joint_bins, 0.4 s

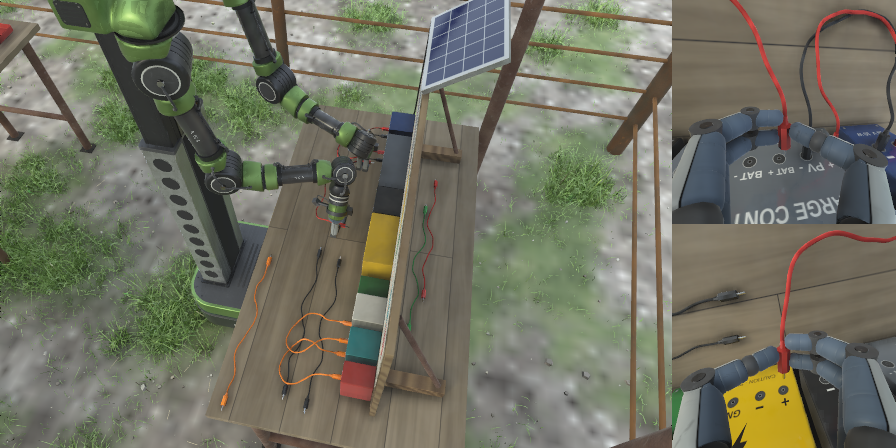R joints -18 3 87 -30 -102 -71, 463 -136 941, 2 14 -99, 8 99 14, 6, tips 0 -13 127, 12 9 130, -12 11 131. L joints -22 12 70 -46 -99 -72, 497 163 924, -1 16 -99, 5 99 16, 6, tips 0 13 127, 12 -9 130, -12 -10 130. Torso joints 838. Base. Camera 627 -995 2248, -11 55 -83, 98 21 0

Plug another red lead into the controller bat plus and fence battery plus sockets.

132 133 122 121 141 106 0 128 128 128 128 128 128 128 128 128 129 136 107 129 139 136 0 128 128 128 128 128 128 128 128 128 128 128 128 128
